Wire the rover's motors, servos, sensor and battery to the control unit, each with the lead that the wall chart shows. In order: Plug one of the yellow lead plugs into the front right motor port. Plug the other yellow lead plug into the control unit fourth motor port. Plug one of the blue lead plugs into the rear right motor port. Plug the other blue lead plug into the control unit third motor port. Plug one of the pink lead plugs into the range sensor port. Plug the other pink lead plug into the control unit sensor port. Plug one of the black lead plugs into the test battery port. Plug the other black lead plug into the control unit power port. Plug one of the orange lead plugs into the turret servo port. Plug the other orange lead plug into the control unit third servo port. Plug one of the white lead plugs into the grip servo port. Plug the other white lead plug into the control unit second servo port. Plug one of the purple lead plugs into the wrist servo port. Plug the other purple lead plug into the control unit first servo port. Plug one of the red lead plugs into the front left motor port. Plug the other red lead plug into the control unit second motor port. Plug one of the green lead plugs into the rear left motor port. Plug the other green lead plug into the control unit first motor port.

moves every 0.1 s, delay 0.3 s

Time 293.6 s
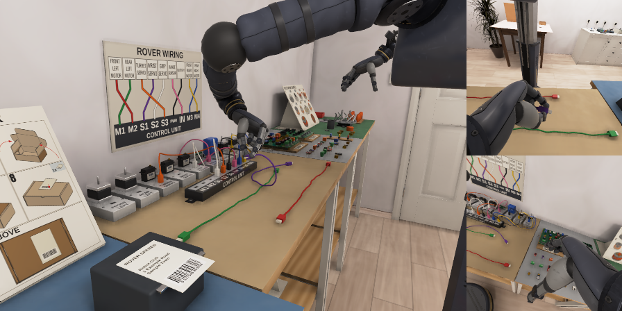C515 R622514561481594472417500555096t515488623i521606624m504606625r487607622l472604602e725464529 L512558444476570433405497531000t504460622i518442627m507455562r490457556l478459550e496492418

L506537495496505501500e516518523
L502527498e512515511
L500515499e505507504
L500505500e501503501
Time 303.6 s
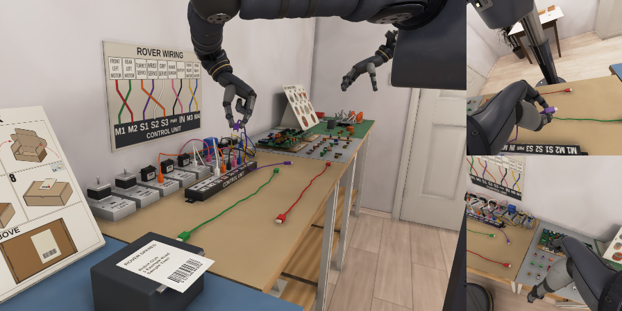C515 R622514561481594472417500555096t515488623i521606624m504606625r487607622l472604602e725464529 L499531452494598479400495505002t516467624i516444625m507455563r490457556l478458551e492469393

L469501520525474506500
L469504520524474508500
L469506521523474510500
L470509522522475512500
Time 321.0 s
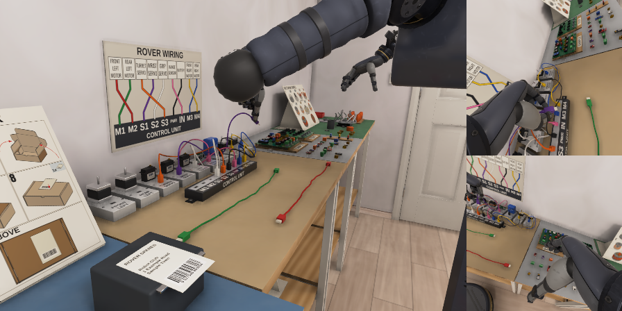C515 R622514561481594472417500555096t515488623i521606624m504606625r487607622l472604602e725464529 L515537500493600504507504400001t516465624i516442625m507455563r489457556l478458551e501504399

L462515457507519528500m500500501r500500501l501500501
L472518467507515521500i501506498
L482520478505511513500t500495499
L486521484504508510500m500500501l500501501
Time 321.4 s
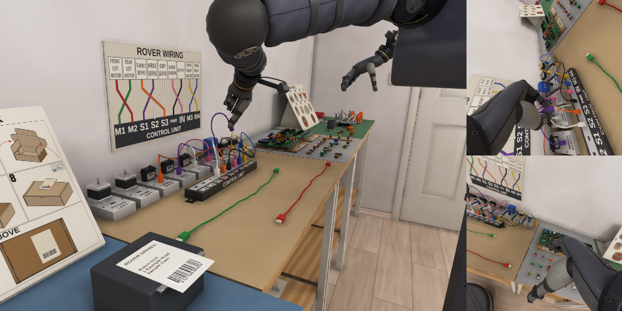C515 R622514561481594472417500555096t515488623i521606624m504606625r487607622l472604602e725464529 L497540481454587516476504403002t516465624i516441625m507455563r489457556l478458551e500485376

L486522485504508510500
L489529487503507508500r500500501e507516493
L494541491502504504500
L497544495501501502500
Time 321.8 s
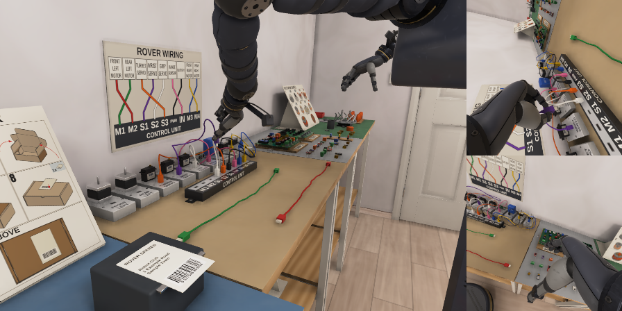C515 R622514561481594472417500555096t515488623i521606624m504606625r487607622l472604602e725464529 L487549472440573532458505409002t516465624i516441625m507455565r490457557l478459552e502472367

L499536499
L500524501t501493498
L501514501t501494499
L501506500
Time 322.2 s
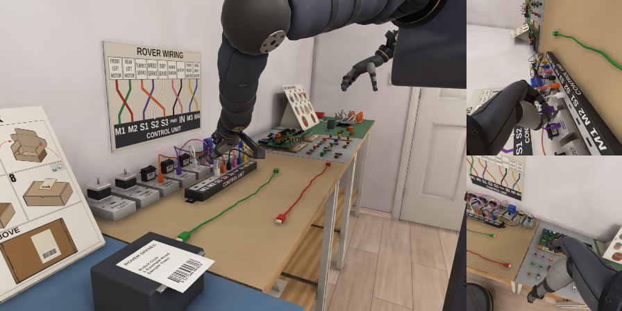C515 R622514561481594472417500555096t515488623i521606624m504606625r487607622l472604602e725464529 L485565470438570536454505411002t515465624i516441625m507455565r490457558l478459552e507488365

Lt501494498
hold
L499500500
hold
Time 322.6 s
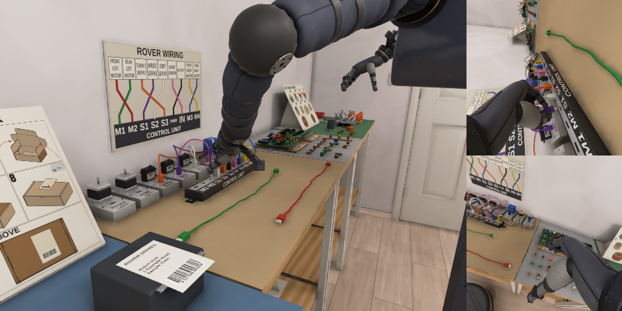C515 R622514561481594472417500555096t515488623i521606624m504606625r487607622l472604602e725464529 L486569470438570535454504411002t516465625i516441625m507455565r490457558l478459552e509492365

hold
hold
L500502500500500502500
L499505501501500503500
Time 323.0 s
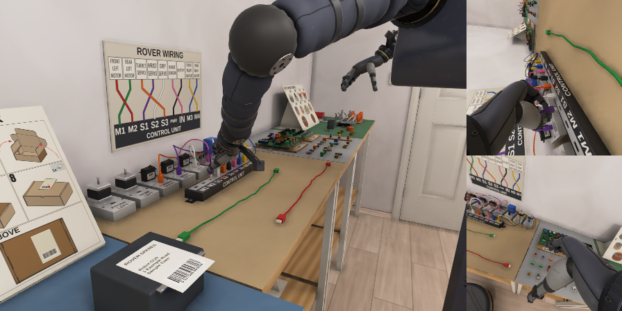C515 R622514561481594472417500555096t515488623i521606624m504606625r487607622l472604602e725464529 L485569470438570535454504411002t516465624i516441625m507455565r490457558l478459552e509492365

L499506501
L500505500500500501500
L500504500500500500500
L500504499501500499500
L500504498502500499500
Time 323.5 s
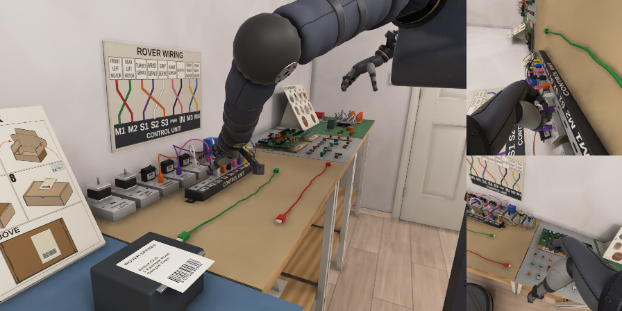C515 R622514561481594472417500555096t515488623i521606624m504606625r487607622l472604602e725464529 L485571470436568536454504411002t516465624i516441625m507455565r490457558l478459552e510495365

L500503498
Lt502493498i500507498r500500499
L499502500t503492498i501508498m500500499l501499499
Lt502490497i501510497r500500498
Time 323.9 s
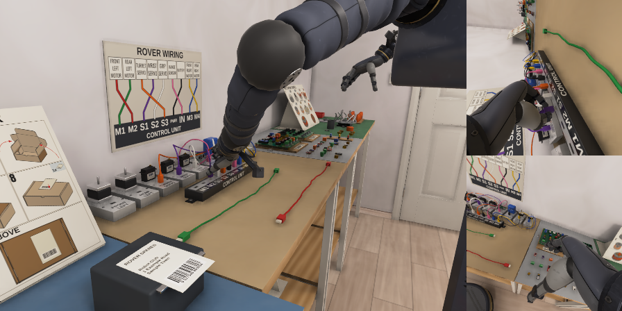C515 R622514561481594472417500555096t515488623i521606624m504606625r487607622l472604602e725464529 L485572470437568537454505411002t515465624i516441625m507455565r490457558l478459552e512497364

Lt503489496i502511496m500500499l500499499
Lt502488496i502513496
Lt502487496m500500499
Lt503484494i503517494
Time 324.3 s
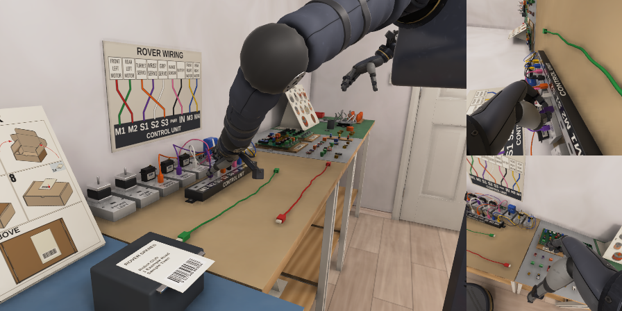C515 R623514561481594472417500555096t515488623i521606624m504606625r487607622l472604602e725464529 L485573470436568537454506411001t516464624i516441625m507455564r490457557l478458551e513498364

L499503499501499499500t504473488i505527487m500500501
L499505499502498499500t505468484i507533482m500500501
L499506499t505468484
L499507498501498499500m500500499
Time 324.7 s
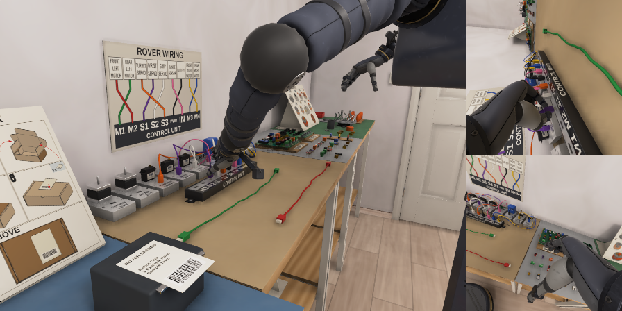C515 R623514561481594472417500555096t515488623i521606624m504606625r487607622l472604602e725464529 L485573470436568537454506411000t516464624i516441625m507455563r490457556l478458551e513498364

L497508498i507533482
L497510498501498499500
L497510498501498499500
L498511497
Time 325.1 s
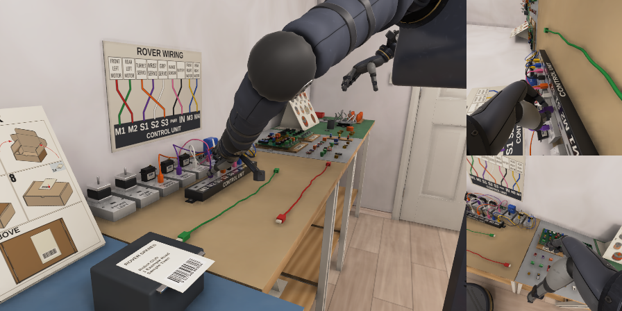C515 R623514561481594472417500555096t515488623i521606624m504606625r487607622l472604602e725464529 L485573470436567538456509411000t515463623i516441625m507455564r490457556l478458551e515501363

L497510497500499499500
hold
L497507498
hold
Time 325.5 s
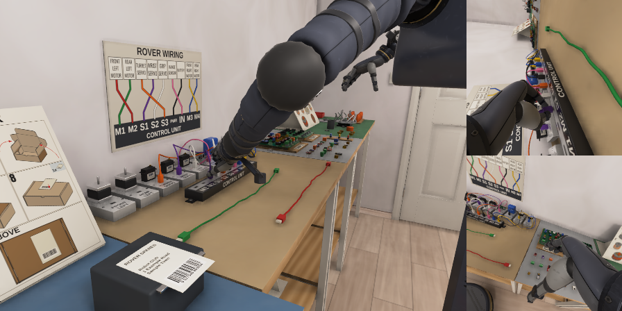C515 R623514561481594472417499555096t515488623i521606624m504606625r487607622l472604602e725464529 L485574469436567538458511410000t514462623i516441625m507455563r490457556l478458551e518504363

hold
L497508498501499499500
L497509497503499498500
L497510497500498499500
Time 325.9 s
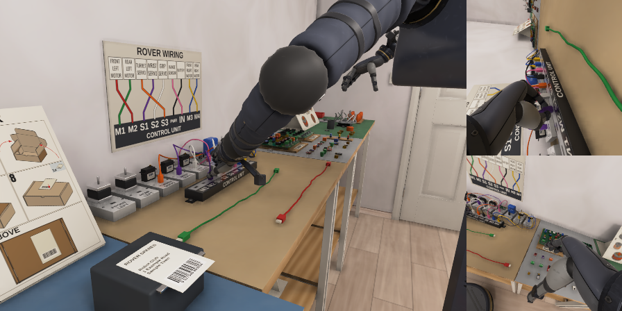C515 R623514561481594472417500555096t515488623i521606624m504606625r487607622l472604602e725464529 L485575469436567539458512410000t514462623i516441625m507455563r490457556l478458551e519505362

L497510498493498502500t509470485r500499499
L496510498494499501500
L495510497499500499500
L496510496501499498500t506469485
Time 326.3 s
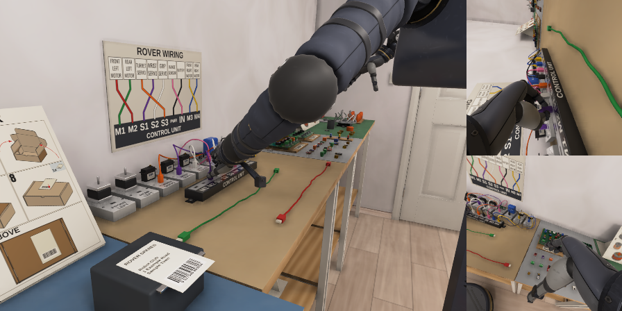C515 R623514561481594472417499555096t515488623i521606624m504606625r487607622l472604602e725464529 L485575469436566539459514410000t512461623i516440625m507455563r490457556l478458551e519506363

hold
hold
L495509497499500499500
hold
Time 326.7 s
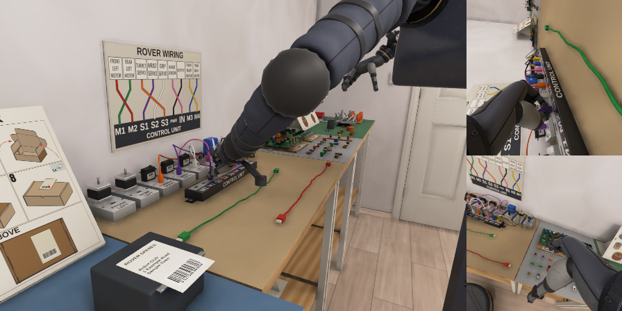C515 R623514561481594472417499555096t515488623i521606624m504606625r487607622l472604602e725464529 L485575469436567538459512409000t512461623i516440625m507455563r490457556l478458551e520506362

hold
hold
hold
Lt509472486e497499502
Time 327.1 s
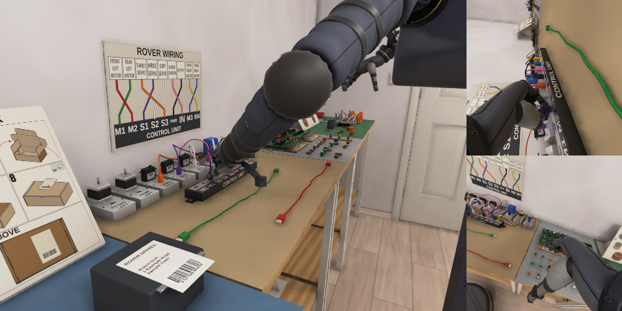C515 R623514561481594472417499555096t515488623i521606624m504606625r487607622l472604602e725464529 L485576469436567538459513410000t511460622i515439626m507455563r490457556l478458551e521507362

hold
Le494497503
Le493495503
Le493495504
Le493494504
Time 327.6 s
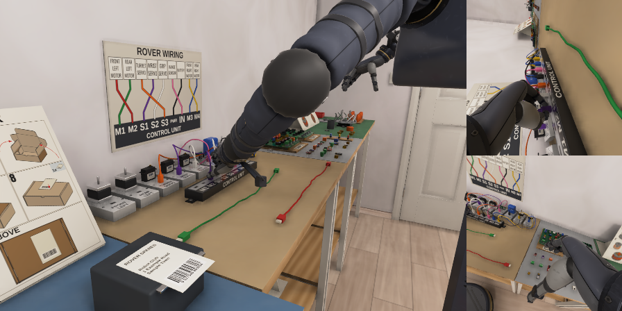C515 R623514561481594472417499555096t515488623i521606624m504606625r487607622l472604602e725464529 L485576469436567538459513410000t511460622i515439626m507455563r490457556l478458551e519505363

Le491493505
Le489491506
Lt508471485e487490508
Le487489509
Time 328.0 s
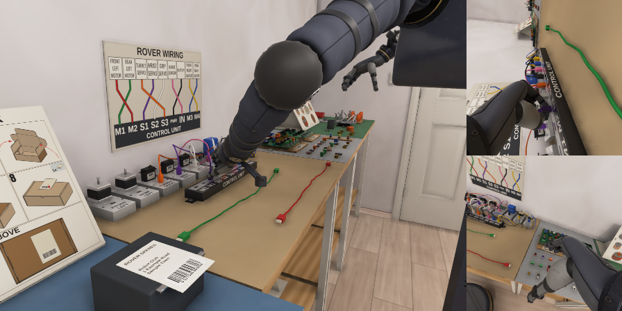C515 R623514561481594472417499555096t515488623i521606624m504606625r487607622l472604602e725464529 L485576469436567538459513410000t511460622i515439626m507455563r490457556l478458551e516502364

Le487489510
L496508498e487488510
Le488490511
Le489491511
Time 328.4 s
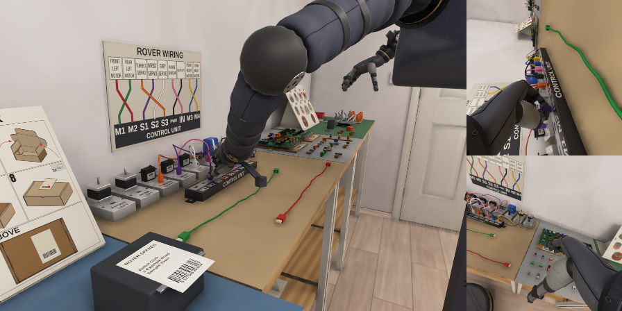C515 R623514561481594472417499555096t515488623i521606624m504606625r487607622l472604602e725464529 L485576469436567538459513410000t511460622i515439626m507455563r490457556l478458551e510496367

Le490491510
Le491493510
L496508498498500500500t505483493i504521492
L497506499496501501500t500498500i500502500e495495506
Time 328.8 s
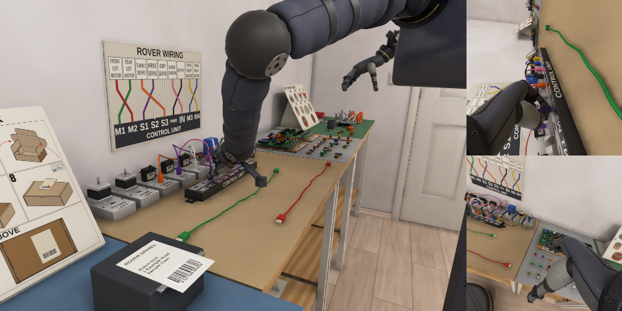C515 R623514561481594472417499555096t515488623i521606624m504606625r487607622l472604602e725464529 L485576469436567538459513410000t511460622i515439626m507455563r490457556l478458551e505491371

L498505500494502501500t500501500i499499500e496496505
L499503502494503502500t501503500i499499499
L500500502496503502500t501504500i500498499
hold
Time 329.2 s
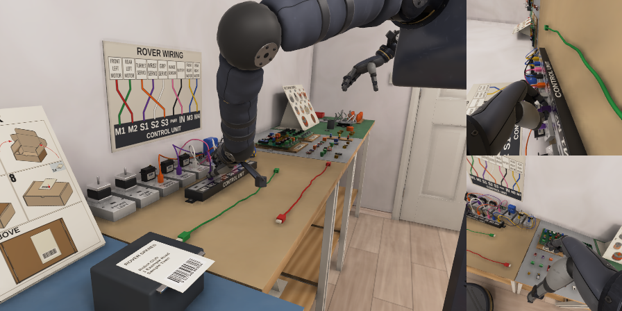C515 R623514561481594472417499555096t515488623i521606624m504606625r487607622l472604602e725464529 L485576469436567538459511410000t510460622i516438626m507455563r490457556l478458551e503489373

L502497500499500500500i500498500
L504495498t502503501i500501500m500500503r500502503l501502502
L510487494499500500500t503504501m500501504r500501503l500501503
L519475489498501501500t503504501r500503504l501502503
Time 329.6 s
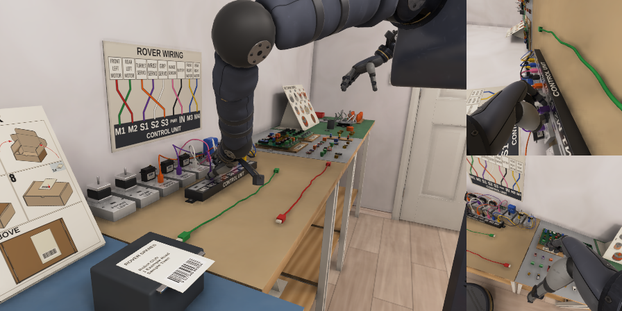C515 R622514561481594472417500555096t515488623i521606624m504606625r487607622l472604602e725464529 L485577470436568536456505411004t511464622i515435625m507455563r490457556l478458551e502488374

L529463486498501501500t502503501m499501507r500501505l501501505
L537456486497499500500t501502501
L540458496497495498500r500500504l500500504
L539468514497489494500m500500502l500500502
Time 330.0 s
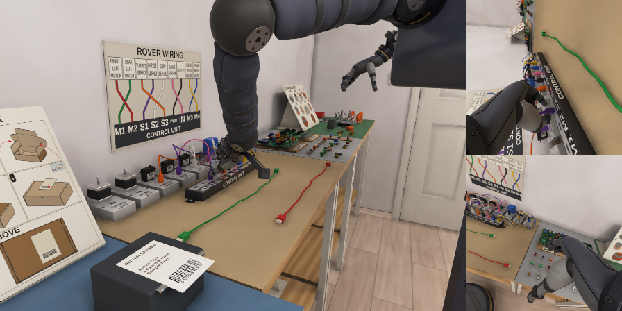C515 R622514561481594472417500555096t515488623i521606624m504606625r487607622l472604602e725464529 L489571467436568535455503411007t514468623i515435625m507456566r490459559l478460554e502482372

L537478529497484490500m500500502r500500502
L538486541497480487500m500499502
L540491548497477485500r500500501e498568557
L545493549498476484500l500500501
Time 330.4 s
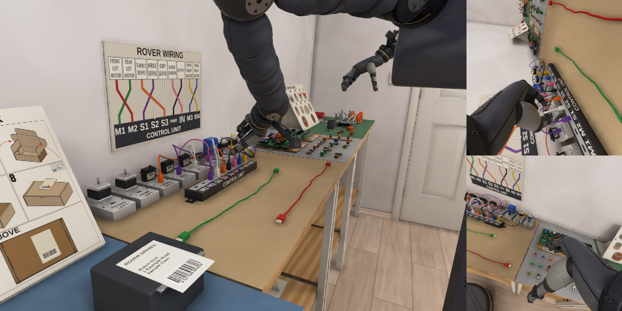C515 R623514560481594472417500555096t515488623i521606624m504606625r487607622l472604602e725464529 L505554466435571527462501407008t514470624i515436625m506457572r490460565l478461559e501474369

L548495547499475483500
L551496542501474483500
L553497538503474484500
L554499535504475485500e545543564
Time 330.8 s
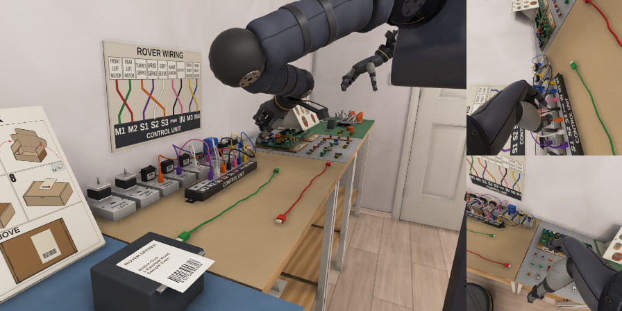C515 R622514561481594472417500555096t515488623i521606624m504606625r487607622l472604602e725464529 L523550484447585506494503400009t514470624i515436625m506456574r490459566l478461559e501500391

L555501533505475485500e550534558
L555503533506475485500e554529550
L554506534508475486500e556523542
L552510535509476487500e553516537
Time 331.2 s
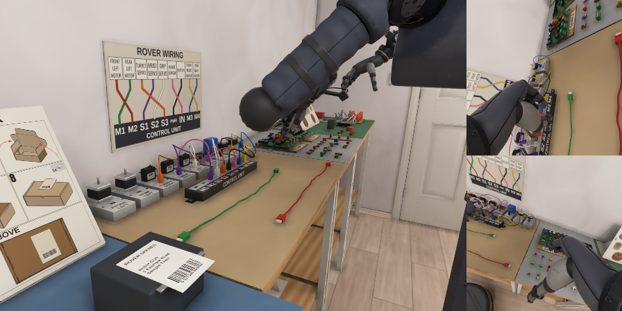C515 R622514561481594472417500555096t515488623i521606624m504606625r487607622l472604602e725464529 L549549502473596492536502407009t514470624i515436625m506456574r490459566l478461560e522526426

L551514535510476488500e553511530
L548519536511476489500e554509523
L545524535511477490500e543502522
L536530527510482492500e522495521
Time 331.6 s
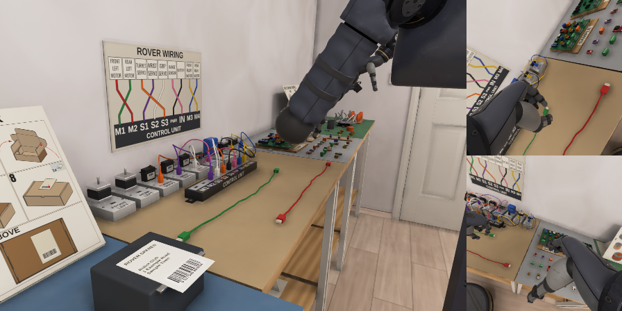C515 R622514561481594472417500555096t515488623i521606624m504606625r487607622l472604602e725464529 L570552514493600496564502423009t514470624i515436625m506456574r490459566l478461560e540533439

L524534519507488494500e505491518
L511533510504494497500e496492512
L502526503e492495506
L499516499e493497502
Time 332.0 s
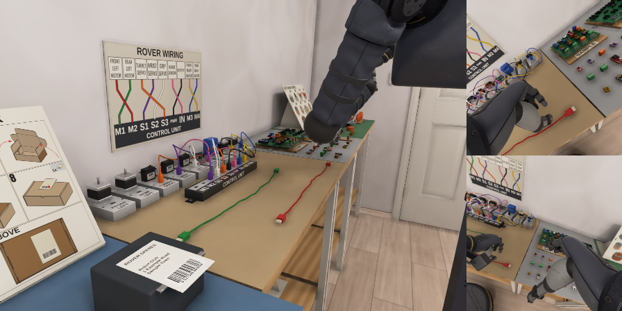C515 R623514561481594472417500555096t515488623i521606624m504606625r487607622l472604602e725464529 L590564530507599512586500449009t514470624i515436625m506456574r490459566l478461560e557533451

L499506499500500499500
hold
hold
hold
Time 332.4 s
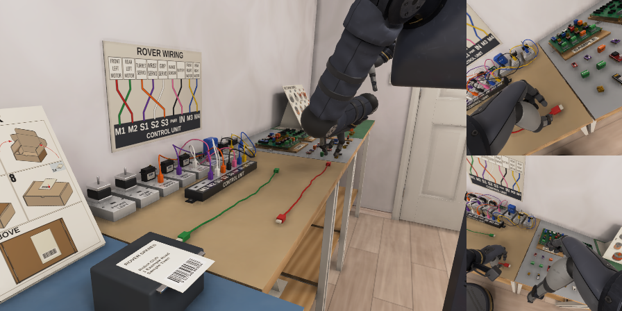C515 R622514561481594472417500555096t515488623i521606624m504606625r487607622l472604602e725464529 L592573532508599515588500452009t514470624i515436625m506456574r490459566l478461560e555531453

L498503499507500496500t501504500i500497500e489502493
L497506499516499492500t501505500i500496500
L495509498522498489500t500504500
L495510499525498487500e482511465
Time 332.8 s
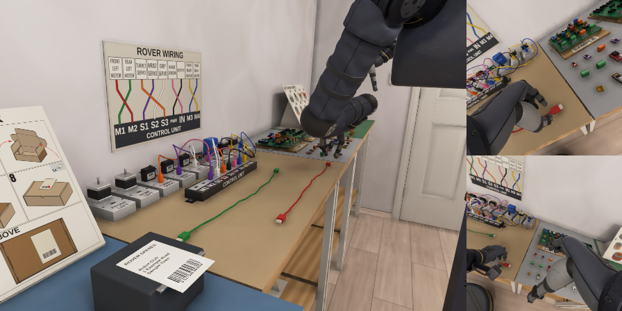C515 R622514561481594472417500555096t515488623i521606624m504606625r487607622l472604602e725464529 L592573532509598516588499452009t515470624i515436625m506456574r490459566l478461560e555531453

L496512499525498488500e485509467
L498514499522498489500e491508471
L499517500516499492500
L499517500511499494500
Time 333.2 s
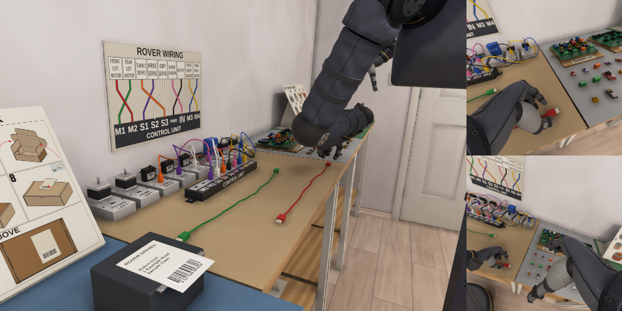C515 R622514561481594472417500555096t515488623i521606624m504606625r487607622l472604602e725464529 L591577533525583550589500455015t515474624i515432625m506456574r490459566l478461560e546536439

L500511500506500497500
hold
hold
L501501499499501500500t500495500i500504500
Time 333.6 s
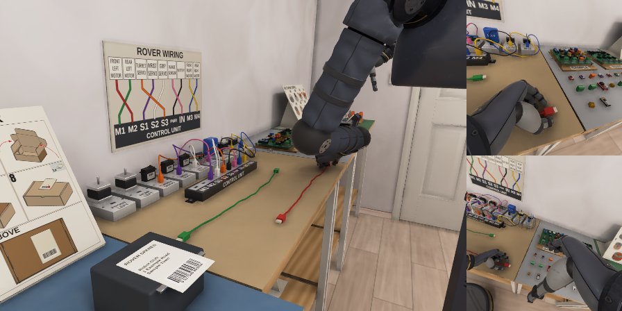C515 R622514561481594472417500555096t515488623i521606624m504606625r487607622l472604602e725464529 L591583534531571564590499456015t515475624i515432625m506456574r490459566l478461560e546538433

L501500498499502500500t500494500i500505500
Lt499494500i500505500
Lt499495500i500505500
Lt499496500i500505500
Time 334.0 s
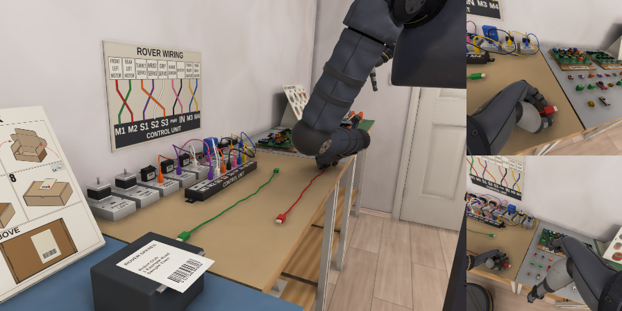C515 R623514561481594472417500555096t515488623i521606624m504606625r487607622l472604602e725464529 L591583533532570563589499455010t516471625i516435626m506456574r490459566l478461560e546538432

Lt499495500i500506500
Lt500497499i501504499
L500499500t500491497i501509497m500500498r500500498l501500498
L500494500t501487495i502512495m500500497r500500497
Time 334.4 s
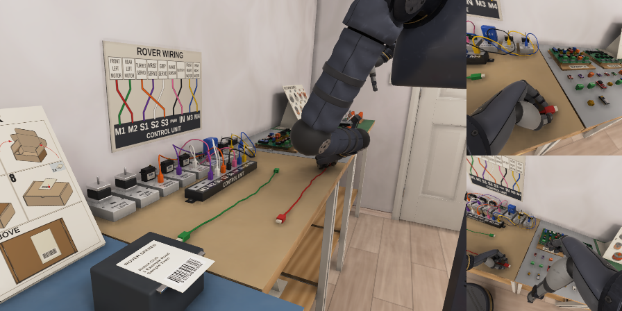C515 R622514561481594472417500555096t515488623i521606624m504606625r487607622l472604602e725464529 L591583533533570563589499454005t516467625i515439626m506456574r490459566l478461560e545538432

L500487500t500492497i501507497m500500497r500500497l501500497
L500479500t501494498i501505498m500500497r500500497e494497504
L500476500m500500497r500500497l500500498
L500483500m500500497r500500497l500500498
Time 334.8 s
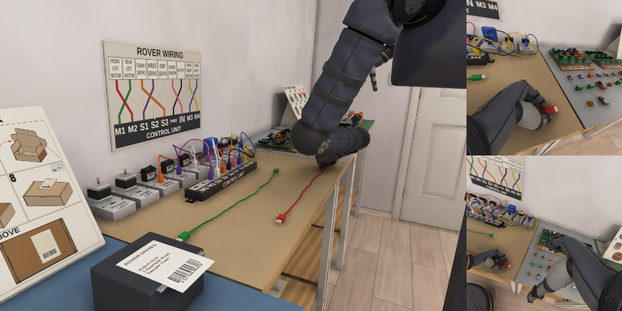C515 R622514561481594472417500555096t515488623i521606624m504606625r487607622l472604602e725464529 L591580533533571563589500454003t515466624i516440625m506456572r490460563l479461558e545538432

Lm500500497l500500498
hold
Lm500500497r500499498l500499498
L500499500
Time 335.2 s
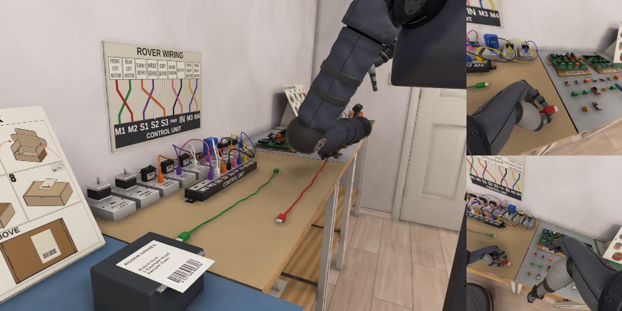C515 R622514561481594472417500555096t515488623i521606624m504606625r487607622l472604602e725464529 L591573533533571563589500454004t516467624i516440625m506456567r490460560l479461554e543537433

R500501500
R500504500e500504500 Le499504502
R500508500e500509500 Le498507502
R500511500e500512500 Le498510502
R500514500e500514500 L500499501e498512503
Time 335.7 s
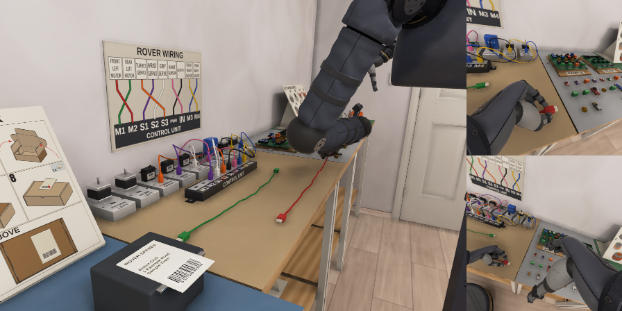C515 R623515561481594472417500555096t515488623i521606624m504606625r487607622l472604602e725465529 L591573533533571563589500454004t516467624i516440625m506456565r490459558l478460553e543537433

R500516499e500517500 Le498515503
R500518499e500519500 Le497516504
R500519500e500520500 Le497517504
R500520500e500520500 L500499500e498518505
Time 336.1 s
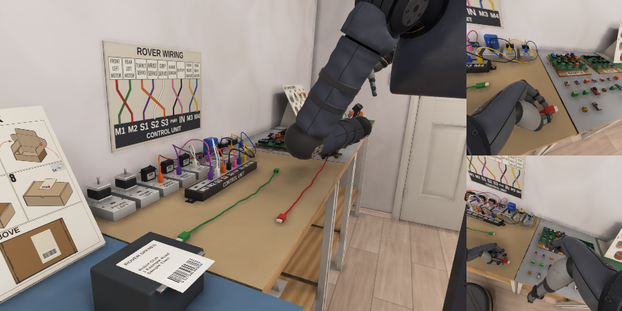C515 R622520561481594472417500555096t515488623i521606624m504606625r487607622l472604602e725469529 L591573533533571563589500454004t516467624i516440625m506456565r490459558l478460553e542541433

R500521500e500521500 Le498519505
R500521500e500521500 Le498519506
R500521500e500521500 Le498518506
R500519500e500520500 Le499517506
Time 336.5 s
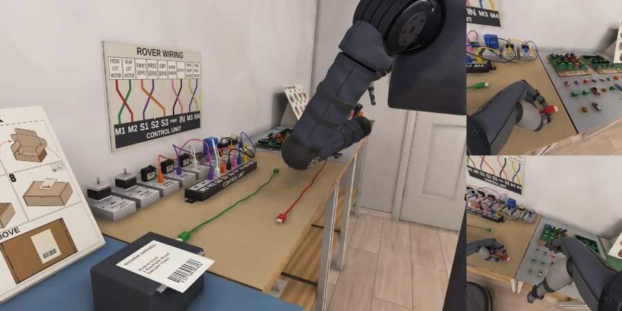C515 R623529561481594472417500555096t515488623i521606624m504606625r487607622l472604602e725479529 L591573533533571563589500454004t516467624i516440625m506456565r490459558l478460553e541550436

R500518500e500519500 Le500516506
R500515500e500516500 Le500514505
R500513499e500513500 L500500500e500511505
R500510499e500510500 Le500508504
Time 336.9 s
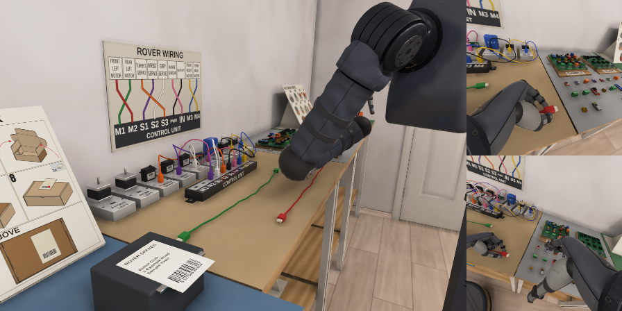C515 R623537561481594472417500555096t515488623i521606624m504606625r487607622l472604602e725486529 L591573533533571563589499454004t516467624i516440625m506456565r490459558l478460553e540556437

R500508500e500508500
hold
hold
hold
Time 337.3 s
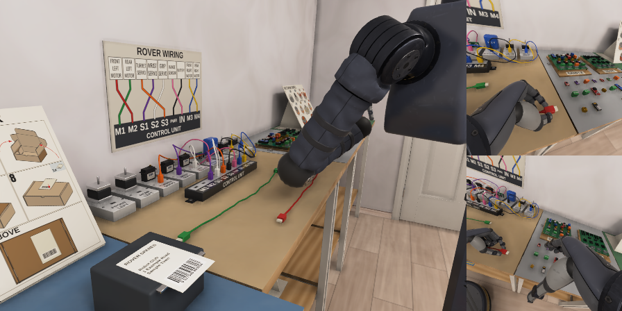C515 R623542561481594472417500555096t515488623i521606624m504606625r487607622l472604602e725492529 L591573533533571563589500454004t516467624i516440625m506456565r490459558l478460553e540561439

L500489499
L498476498499501501500
L487466494497503503500e485490508
L473464487495506505500e471483504
